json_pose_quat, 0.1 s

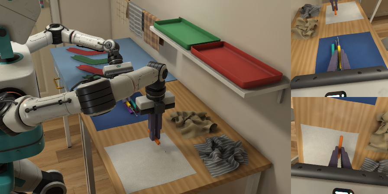R 507 -262 835, 0 0 -100, 100 0 0, 10. L 508 42 822, 1 -71 -70, -100 -1 0, 10. Base. Camera 96 -1138 1554, 34 80 -50, 92 -39 0
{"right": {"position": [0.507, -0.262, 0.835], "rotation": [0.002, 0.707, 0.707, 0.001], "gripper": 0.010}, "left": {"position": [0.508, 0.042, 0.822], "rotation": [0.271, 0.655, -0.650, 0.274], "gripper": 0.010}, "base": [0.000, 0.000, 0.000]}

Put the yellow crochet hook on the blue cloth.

{"right": {"gripper": 0.007}, "left": {"position": [0.508, 0.042, 0.818], "gripper": 0.007}}
